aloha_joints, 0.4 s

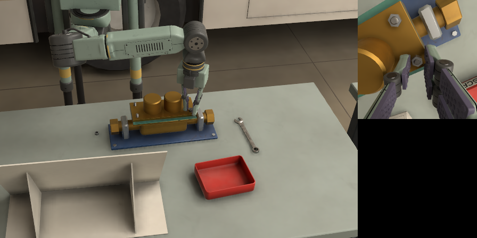R joints 10 114 -79 99 -65 97 -70, 568 333 123, 0 0 -100, 30 95 0, 18. Torso joints 604. Base. Camera 1814 242 1130, -76 3 -65, 2 100 3
[0.176, 1.985, -1.374, 1.732, -1.129, 1.685, -1.217, 0.15, 0.604, 0.000, 0.000, 0.000]

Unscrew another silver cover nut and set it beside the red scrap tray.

[0.175, 1.977, -1.368, 1.733, -1.134, 1.691, -0.320, 0.15, 0.604, 0.000, 0.000, 0.000]
